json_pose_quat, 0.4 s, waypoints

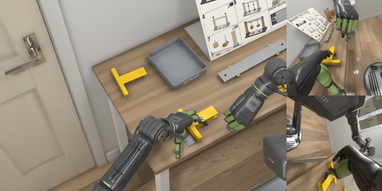R 348 -62 900, 36 31 -88, -56 82 6, 12, tips 15 27 124, 15 66 125, 6 44 74, -10 40 66, -21 39 60. L 382 76 870, -17 -14 -97, -52 85 -3, 96, tips 15 23 117, 21 -117 117, 4 -117 119, -13 -118 115, -28 -114 95. Base. Camera -167 451 2139, 50 -22 -84, -48 -88 -6
{"right": {"position": [0.348, -0.062, 0.900], "rotation": [0.223, -0.280, 0.928, 0.101], "gripper": 0.012, "thumb": [0.015, 0.027, 0.124], "index": [0.015, 0.066, 0.125], "middle": [0.006, 0.044, 0.074], "ring": [-0.010, 0.040, 0.066], "little": [-0.021, 0.039, 0.060]}, "left": {"position": [0.382, 0.076, 0.870], "rotation": [0.104, 0.266, -0.957, 0.046], "gripper": 0.096, "thumb": [0.015, 0.023, 0.117], "index": [0.021, -0.117, 0.117], "middle": [0.004, -0.117, 0.119], "ring": [-0.013, -0.118, 0.115], "little": [-0.028, -0.114, 0.095]}, "base": [0.000, 0.000, 0.000]}

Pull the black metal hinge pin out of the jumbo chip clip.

{"right": {"position": [0.348, -0.060, 0.900], "rotation": [0.222, -0.280, 0.928, 0.100], "middle": [0.006, 0.043, 0.075], "ring": [-0.010, 0.040, 0.067]}, "left": {"position": [0.383, 0.078, 0.870], "rotation": [0.105, 0.266, -0.957, 0.047], "thumb": [0.016, 0.023, 0.116], "little": [-0.028, -0.114, 0.094]}, "base": [0.021, 0.042, -0.181]}
